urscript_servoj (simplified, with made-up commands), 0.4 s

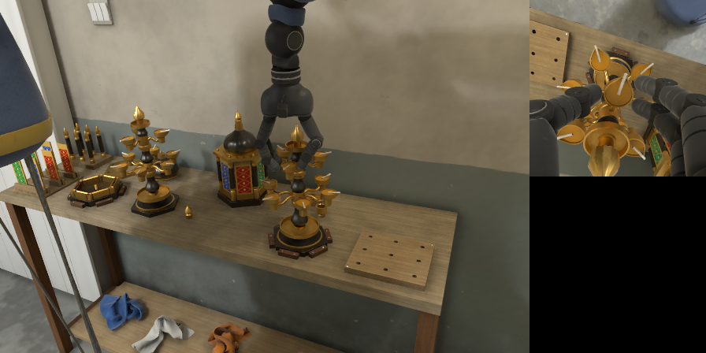R joints 92 46 -113 120 -70 -10 43, 612 -232 247, 1 1 -100, -49 87 0, 36, tips 0 -30 177, 15 29 178, -15 29 178. Torso joints 911. Camera -69 -799 643, 65 62 -44, 67 -74 -6
servoj([1.5985, 0.7975, -1.9663, 2.1000, -1.2280, -0.1822, 0.7584])
rq_move(194)
set_thumb([0.000, -0.030, 0.177])
set_index([0.015, 0.029, 0.178])
set_middle([-0.015, 0.029, 0.178])
set_torso([0.911])

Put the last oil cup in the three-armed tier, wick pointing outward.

servoj([1.7325, 0.8227, -1.9967, 2.1821, -1.2545, -0.0903, 0.8119])
rq_move(155)
set_thumb([0.000, -0.042, 0.177])
set_index([0.015, 0.041, 0.178])
set_middle([-0.015, 0.041, 0.178])
